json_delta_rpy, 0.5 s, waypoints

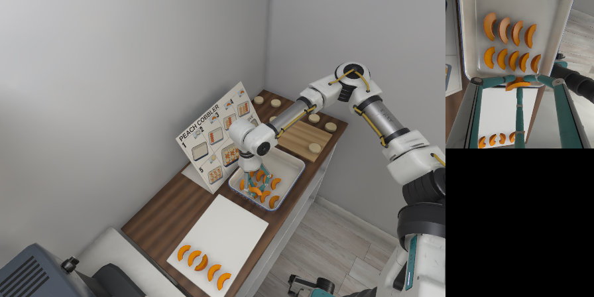R 500 -181 91, -19 4 -98, -86 48 18, 24, tips 0 -18 199, 14 9 199, -18 10 200. Base. Camera 301 315 989, 36 -53 -77, -87 -48 -7

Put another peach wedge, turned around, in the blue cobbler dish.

{"arm": {"position": {"x": -65.7, "y": -104.5, "z": -19.9}, "rotation": {"roll": 12.8, "pitch": -3.4, "yaw": 53.5}, "grip": 0.05, "thumb": {"thumb_x": 0.0, "thumb_y": 1.8, "thumb_z": -0.5}, "index": {"index_x": -3.7, "index_y": 0.1, "index_z": -0.7}, "middle": {"middle_x": 6.1, "middle_y": -4.1, "middle_z": -2.2}}, "base": {"forward": 0.0, "left": 0.1, "turn_left": 0.0}}
